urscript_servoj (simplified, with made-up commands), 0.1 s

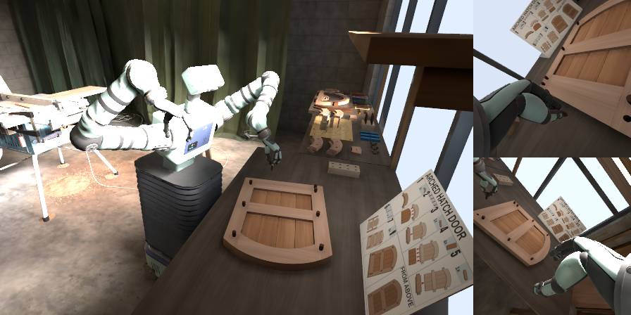R joints 127 115 -61 106 154 -117 51, 401 -386 346, 0 0 -100, 96 29 0, 59, tips 12 3 104, 18 75 105, 3 75 105. L joints 141 53 -111 121 94 -71 120, 514 55 108, 1 0 -100, -100 4 -1, 3, tips 13 -32 105, 19 -45 105, 5 -51 106. Torso joints 129. Base. Camera 968 -934 641, -49 76 -43, 84 55 1
right: servoj([2.2139, 2.0059, -1.0681, 1.8526, 2.6901, -2.0336, 0.8966])
right: rq_move(69)
right: set_thumb([0.012, 0.003, 0.104])
right: set_index([0.018, 0.075, 0.105])
right: set_middle([0.003, 0.075, 0.105])
left: servoj([2.4679, 0.9294, -1.9417, 2.1138, 1.6450, -1.2460, 2.0974])
left: rq_move(244)
left: set_thumb([0.013, -0.032, 0.105])
left: set_index([0.019, -0.045, 0.105])
left: set_middle([0.005, -0.051, 0.106])
set_torso([0.129])
set_base([0.000, 0.000, 0.0000])

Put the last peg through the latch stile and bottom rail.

right: servoj([2.2136, 2.0052, -1.0684, 1.8524, 2.6893, -2.0322, 0.8963])
right: rq_move(71)
right: set_thumb([0.013, 0.003, 0.104])
left: servoj([2.5342, 0.7500, -1.9289, 2.1224, 1.7027, -1.2729, 2.2976])
left: rq_move(255)
left: set_thumb([0.012, -0.044, 0.101])
left: set_index([0.019, -0.043, 0.104])
left: set_middle([0.005, -0.043, 0.103])
